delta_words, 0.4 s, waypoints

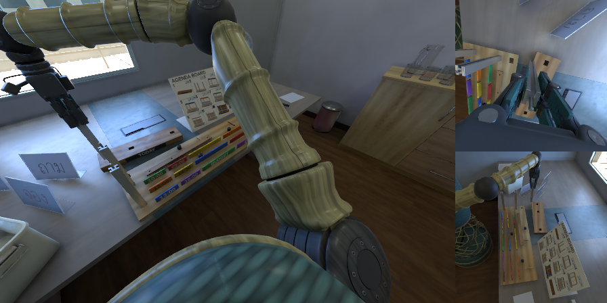R -515 279 449, 1 100 -1, -64 2 77, 19. Camera 545, 0 69 72, 100 0 0

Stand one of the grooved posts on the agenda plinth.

R left 56 down 23 away 36 cw 2 tipleft 1 close 19
